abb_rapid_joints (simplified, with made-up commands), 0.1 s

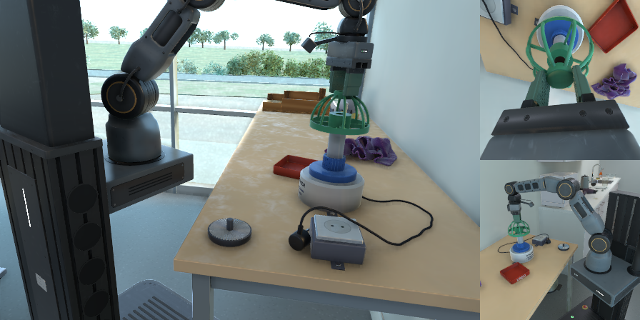R joints 61 30 69 0 81 -29, 312 -463 286, -1 0 -100, 53 85 0, 41. Torso joints 478. Base. Camera -480 -734 382, 77 55 -33, 59 -81 4
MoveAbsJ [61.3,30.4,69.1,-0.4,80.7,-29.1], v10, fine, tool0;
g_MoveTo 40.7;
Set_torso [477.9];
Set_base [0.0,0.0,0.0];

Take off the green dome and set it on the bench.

MoveAbsJ [61.3,29.9,65.9,-0.3,84.2,-29.1], v150, fine, tool0;
g_MoveTo 30.7;
